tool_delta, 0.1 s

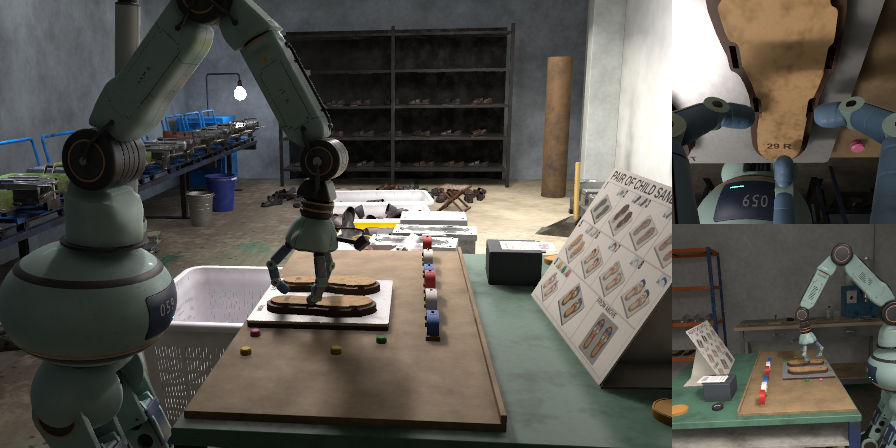R -64 385 1190, -17 99 0, -58 -10 -81, 54, tips 0 -34 135, 31 18 137, -30 18 136. Base. Camera 1299, 0 21 98, 100 1 0

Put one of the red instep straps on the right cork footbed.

R498502483500500500520t500490510i509505510m490505510 B500500500
